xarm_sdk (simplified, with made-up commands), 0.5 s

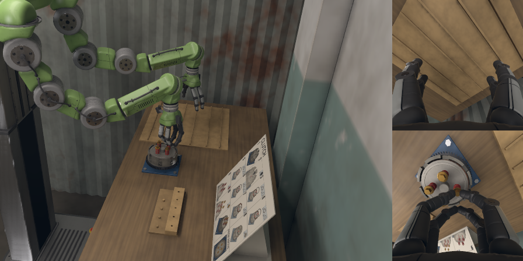R 556 -8 101, 7 -6 -100, 64 77 0, 6, tips 19 -11 146, 18 11 146, -18 6 145, -18 -6 145. L 593 342 122, 0 0 -100, -71 71 0, 126, tips 18 76 146, 18 -76 146, -18 -71 147, -18 72 147. Base. Camera 716 -1354 975, -4 86 -51, 99 9 8
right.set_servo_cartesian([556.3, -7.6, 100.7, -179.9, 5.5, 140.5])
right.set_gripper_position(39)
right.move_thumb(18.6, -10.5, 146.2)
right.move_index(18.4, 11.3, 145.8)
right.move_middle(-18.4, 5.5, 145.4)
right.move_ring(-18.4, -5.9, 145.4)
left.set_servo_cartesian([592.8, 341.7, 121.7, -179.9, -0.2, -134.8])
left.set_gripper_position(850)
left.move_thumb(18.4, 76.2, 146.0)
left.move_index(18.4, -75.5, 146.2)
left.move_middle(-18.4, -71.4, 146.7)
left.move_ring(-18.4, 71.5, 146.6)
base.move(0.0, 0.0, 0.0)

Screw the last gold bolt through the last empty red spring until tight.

right.set_servo_cartesian([559.8, -0.5, 101.3, -179.9, 5.4, 166.8])
right.set_gripper_position(59)
right.move_thumb(18.6, -12.6, 146.2)
right.move_index(18.4, 12.4, 145.8)
right.move_middle(-18.4, 7.6, 145.6)
right.move_ring(-18.4, -8.0, 145.6)
left.set_servo_cartesian([593.0, 341.8, 121.5, -180.0, -0.1, -134.8])
left.move_thumb(18.4, 75.7, 146.0)
left.move_index(18.4, -76.3, 145.7)
left.move_middle(-18.4, -71.1, 146.8)
left.move_ring(-18.4, 71.9, 146.7)
